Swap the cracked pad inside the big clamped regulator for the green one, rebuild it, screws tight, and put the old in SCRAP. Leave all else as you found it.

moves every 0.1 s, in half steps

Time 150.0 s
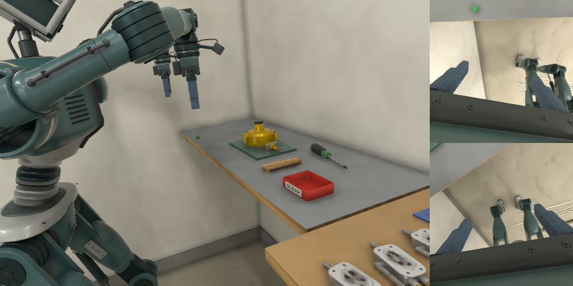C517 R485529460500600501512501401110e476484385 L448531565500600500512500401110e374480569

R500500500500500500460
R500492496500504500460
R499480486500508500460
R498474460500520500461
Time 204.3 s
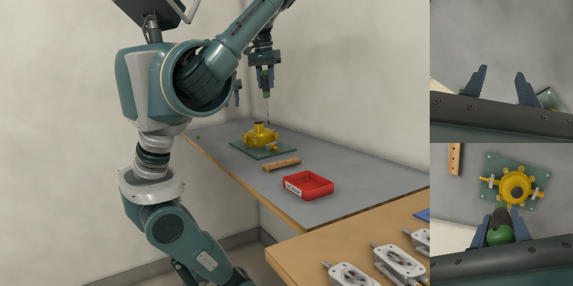C517 R547532530501600501430500571033e549462455 L515560618500600500585500447050e441509606

R518504506500610500500
R515504506502612499500
R513504507502610499500
R512506506500610500500
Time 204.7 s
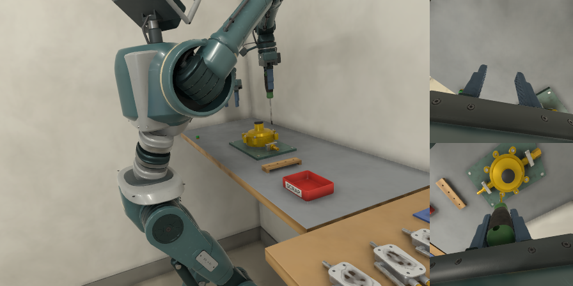C517 R550533532502600501505499600033e544458458 L515560618500600500585500447050e441509606

R512506503500612500500
R511508504499610498500e482494516
R510512503499604498500e500508513
R507518502500576500500e506512508
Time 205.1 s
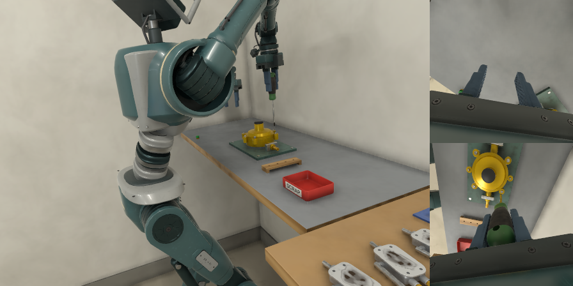C517 R553535532502600499574499567033e540457462 L515560618500600500585500447050e441509606

R504520502500544500500
R501512502500520500500
R500504500
hold
hold
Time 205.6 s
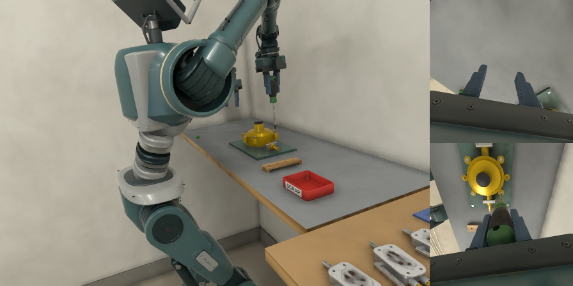C517 R553538532502600498582499557033e541458463 L515560618500600500585500447050e441509606

R502506499
R502512499
R502518499
R500518500
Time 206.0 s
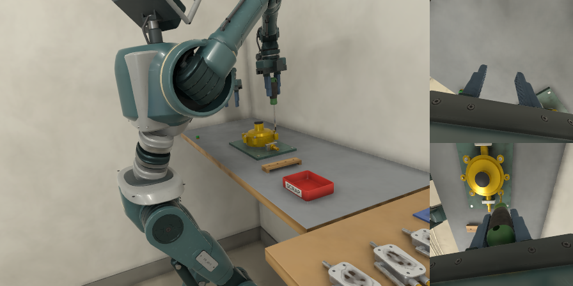C517 R553540532502600499582499557033e541459463 L515560618500600500585500447050e441509606

R500518500
R500514500500492500500
R500510500500452500500
R500510500500406500500
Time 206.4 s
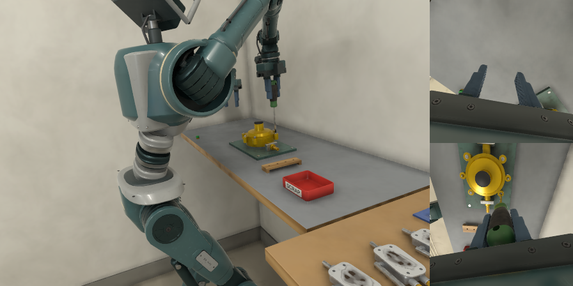C517 R553542532502600499573499568033e543461463 L515560618500600500585500447050e441509606

R502510499500384500500
R502510499501378502500
R503510500500378503500
R501510502498380501500
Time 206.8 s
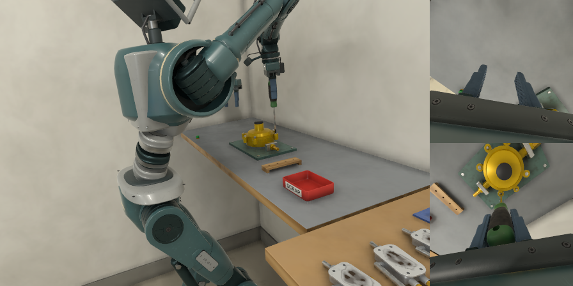C517 R553542532502600501494499600033e550466459 L515560618500600500585500447050e441509606

R500510500500380500500
R500510500500378500500e524528491
R500510500500378503500e522528493
R500510500500378503500e521530494
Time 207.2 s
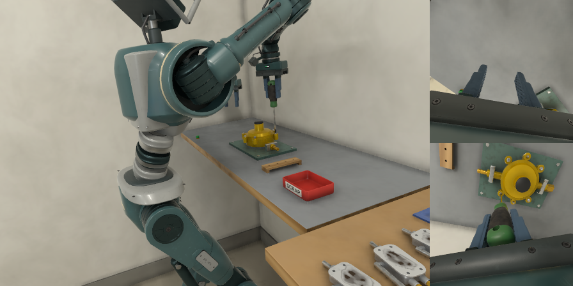C517 R553542532501600502426500567033e555472458 L515560618500600500585500447050e441509606

R500508500500378503500
R500506500500378500500
R499506498501378502500
R500506497500380503500
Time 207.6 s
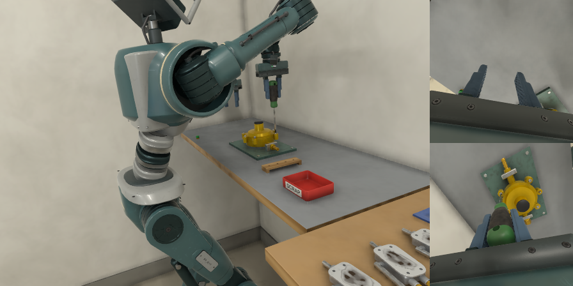C517 R553542532500600502404500472033e559478457 L515560618500600500585500447050e441509606

R502506499498380501500e511524501
R500506500498380501500
R499506498498380501500
R500506497498378501500
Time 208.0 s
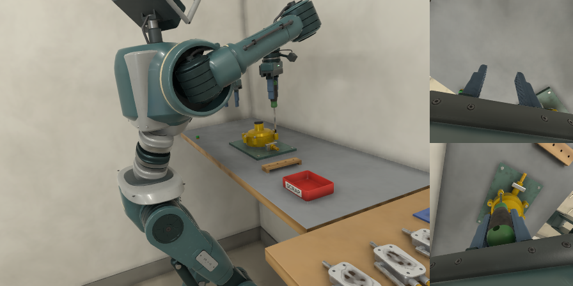C517 R553542532499600500461500408033e561483457 L515560618500600500585500447050e441509606

R502506499498378501500
R502506499498378501500e504518505
R502506499498380501500
R502506499498378501500
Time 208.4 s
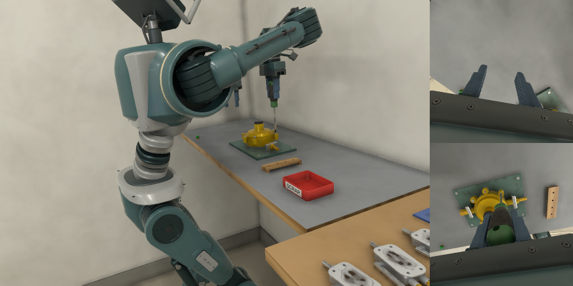C517 R553542532499600499548500412033e562487458 L515560618500600500585500447050e441509606

R502506499498378501500
R502506499498388501500e502510503
R500506500499428498500
R499508498499472498500
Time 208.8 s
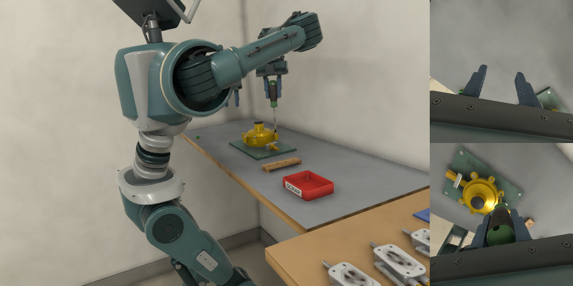C517 R553542532500600498595499468033e562489458 L515560618500600500585500447050e441509606

hold
hold
R502498499
R503492500498508501500
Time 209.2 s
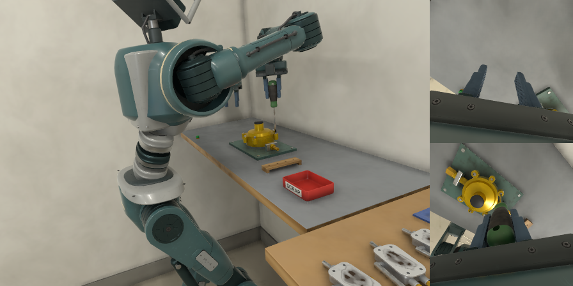C517 R553542532500600498595499469033e562489458 L515560618500600500585500447050e441509606

R501490502500548500500
R498494501500590497500
R497498500500610500500
R499500498501612502500
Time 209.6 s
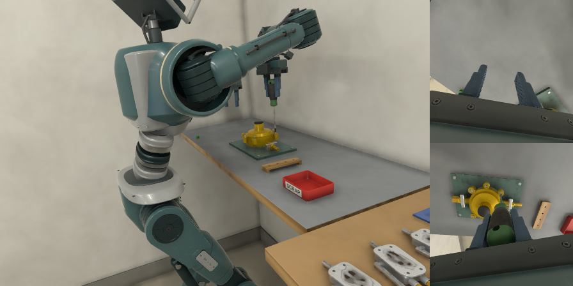C517 R553541532499600498557499418033e562487458 L515560618500600500585500447050e441509606

R502500499500614500500e496484495
R500498500500614500500
R498498501502616499500
R500500500502614499500e493478498
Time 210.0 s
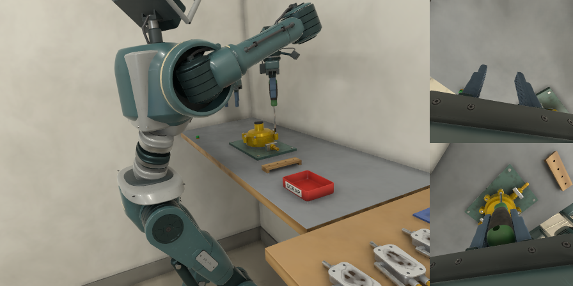C517 R553541532498600500475500403033e561484457 L515560618500600500585500447050e441509606

R500500500500614500500
R501498502500614500500
R501500502500614500500
R500500500500616500500e489474499
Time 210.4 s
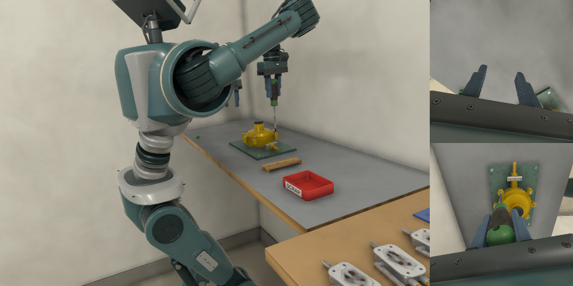C517 R553541532498600501410499455033e559479457 L515560618500600500585500447050e441509606

R498500501502616499500
R500498500500614497500
R500500500500614500500
R502500499500616500500e481472505
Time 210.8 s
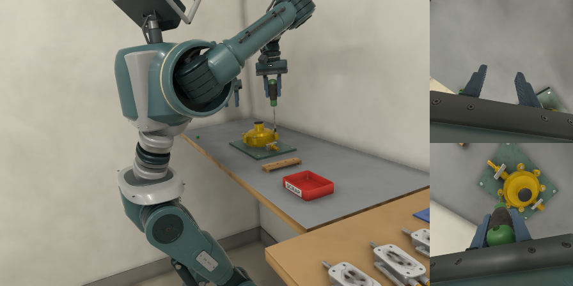C517 R553541533500600502408499539033e556474457 L515560618500600500585500447050e441509606

R502498499500616500500
R500498500500614500500
R500500500500614500500
R500500500500614500500
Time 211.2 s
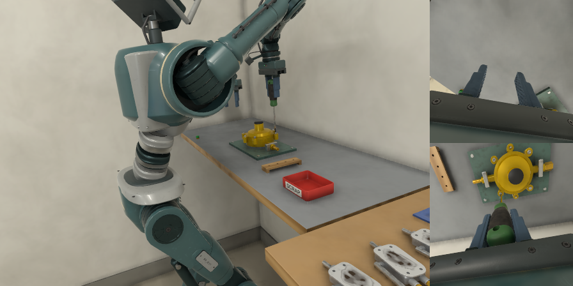C517 R553541532501600501469499595033e552468458 L515560618500600500585500447050e441509606

R500498500499616498500e470468514
R500500500499606498500
R500508500500566500500
R502514499500516500500
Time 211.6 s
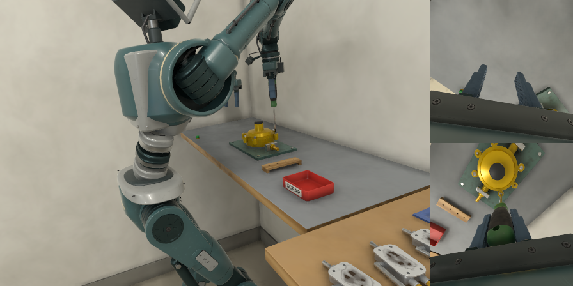C517 R553542532502600500529500596033e547463461 L515560618500600500585500447050e441509606

R500510497500456500500
R500506500500410500500
R500506500500388500500
R500506500500384503500
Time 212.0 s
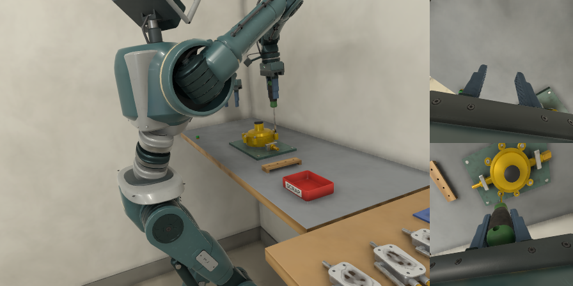C517 R553542532502600501466500594033e551467459 L515560618500600500585500447050e441509606

R500506500500384503500e524528491
R500506500498382501500
R500506500500382500500
R500506500500382503500
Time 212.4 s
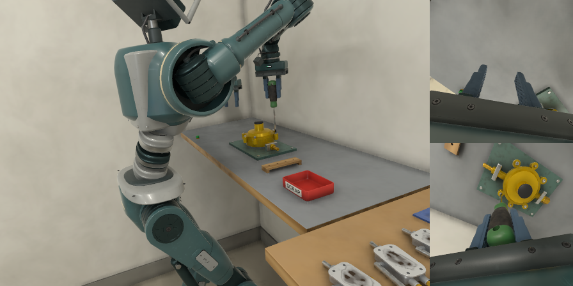C517 R553542533501600502407500536033e556473458 L515560618500600500585500447050e441509606

R500506500500384503500
R500506500500382503500
R499506498500384503500e512524499
R499506498501384502500
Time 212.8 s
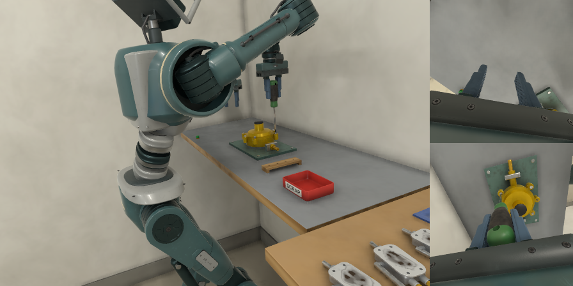C517 R553542533499600501412500453033e559478457 L515560618500600500585500447050e441509606

R499506498500384500500
R500506500498384501500
R502506499498384501500
R502506499498384501500
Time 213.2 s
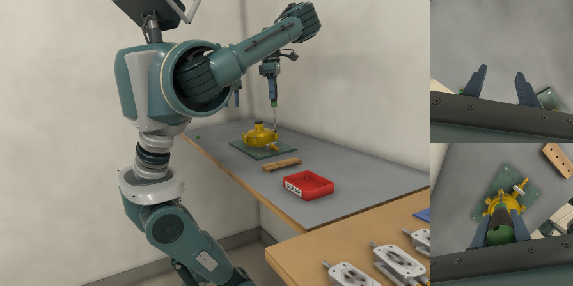C517 R553542532499600500478499402033e561483458 L515560618500600500585500447050e441509606

R502506499498382501500e505518503
R502506499498382501500
R502506499498382501500
R502506499498384501500
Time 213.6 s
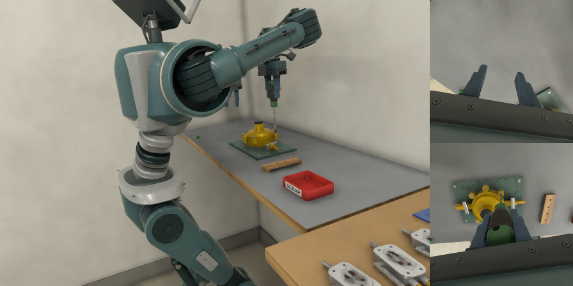C517 R553542532499600498559499420033e562487458 L515560618500600500585500447050e441509606

R502506499498384501500
R502506499498390501500e503512500
R502506499500432500500
R502506499500474500500
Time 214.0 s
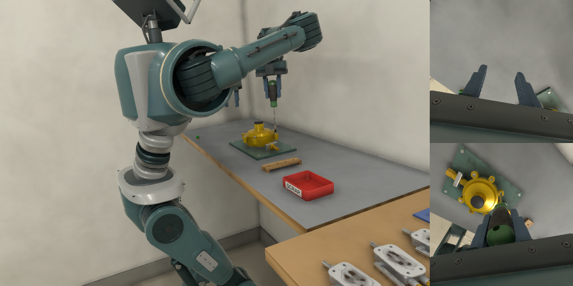C517 R553542532500600498595499469033e562489458 L515560618500600500585500447050e441509606

hold
hold
R500498500
R500492500500506500500
R500490500500546500500
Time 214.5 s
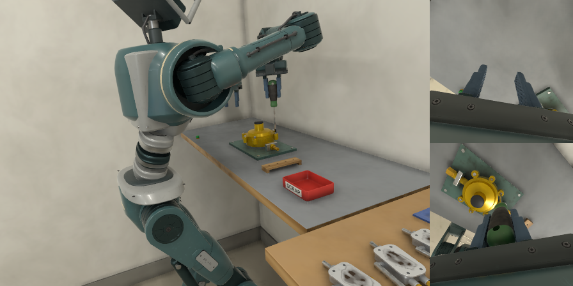C517 R553541532500600498595499468033e562489458 L515560618500600500585500447050e441509606

R500494500500590500500
R500498500500610500500
R500500500500614500500e495480497
R500500500500616500500
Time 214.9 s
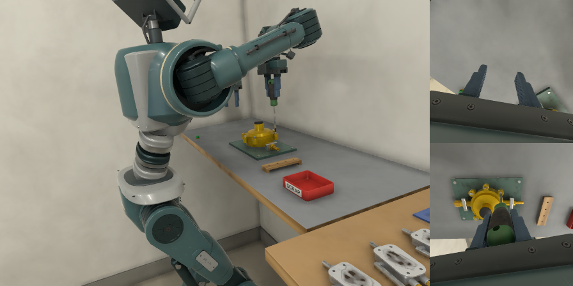C517 R553541532499600498547499412033e561486458 L515560618500600500585500447050e441509606

R500498500502614499500
R500500500502614499500
R501500502500614500500
R500500500500614500500e492478499
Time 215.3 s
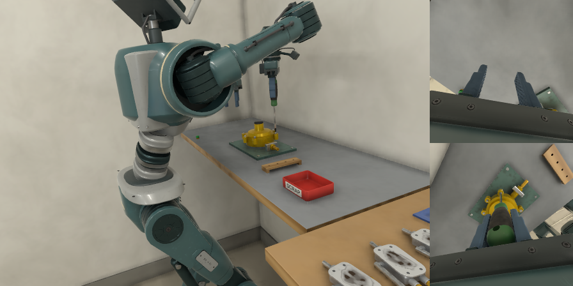C517 R553541532498600500475499403033e561483457 L515560618500600500585500447050e441509606

R500498500500616500500
R500498500500616500500
R500500500500614500500
R500500503500614497500e486472501
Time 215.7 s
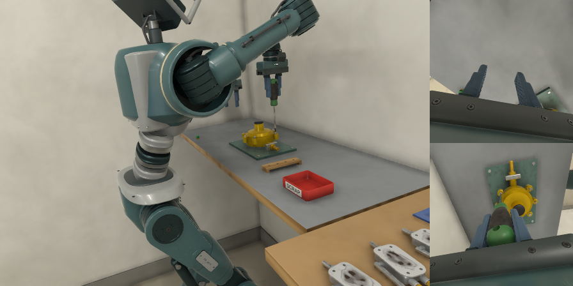C517 R553541532498600501406499465033e559478457 L515560618500600500585500447050e441509606

R500500500500614497500
R500500500500616500500
R502500499500614500500
R503498500500614500500e478468505
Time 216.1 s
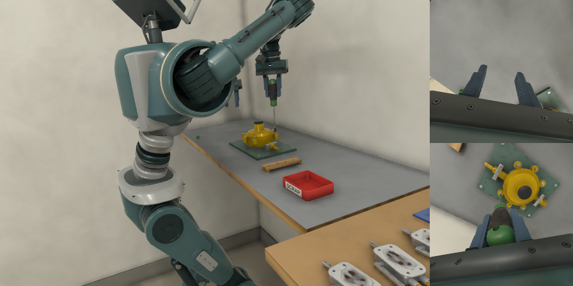C517 R553541532500600502412499548033e555472457 L515560618500600500585500447050e441509606

R500498500500616500500
R500498500502614499500
R500500500500614500500
R500500500500616500500
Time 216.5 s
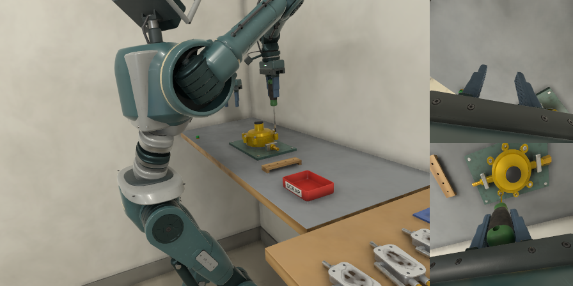C517 R553541532501600501479499598033e550466459 L515560618500600500585500447050e441509606

R500500500499606498500
R499508498499566498500
R500514500500516500500
R500510500501456502500e510510497
